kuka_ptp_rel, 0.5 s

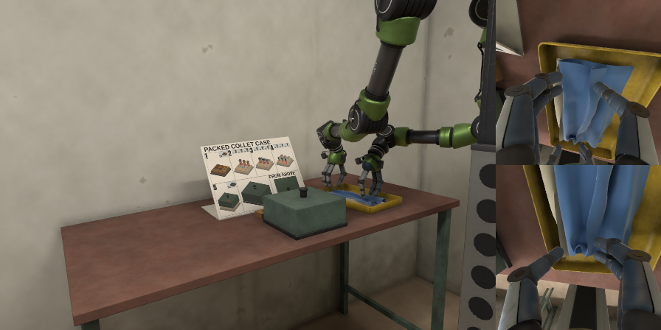R joints -20 -9 97 48 -75 99, 380 -7 62, 1 16 -99, 5 -99 -16, 44, tips 0 -31 145, 12 30 147, -12 30 146. L joints -22 24 60 30 -73 106, 568 -7 60, 0 16 -99, 2 -99 -16, 46, tips 0 32 145, 12 -31 147, -12 -31 147. Torso joints 804. Base. Camera -560 1106 474, 84 -50 -20, -52 -85 -4

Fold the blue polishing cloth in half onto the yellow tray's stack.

R: PTP_REL {A1 -1.33, A2 1.12, A3 -3.09, A4 -3.76, A5 1.35, A6 0.86}
R: GRIP(23.0)
R: SET_thumb({thumb_x 0.0, thumb_y 4.7, thumb_z -1.1})
R: SET_index({index_x 0.0, index_y -3.7, index_z -1.0})
R: SET_middle({middle_x 0.0, middle_y -5.7, middle_z -0.2})
L: PTP_REL {A1 0.70, A2 0.31, A3 -4.08, A4 4.76, A5 3.69, A6 -4.33}
L: GRIP(27.7)
L: SET_thumb({thumb_x 0.0, thumb_y -6.3, thumb_z 0.1})
L: SET_index({index_x 0.0, index_y 5.9, index_z 0.0})
L: SET_middle({middle_x 0.0, middle_y 5.9, middle_z 0.0})
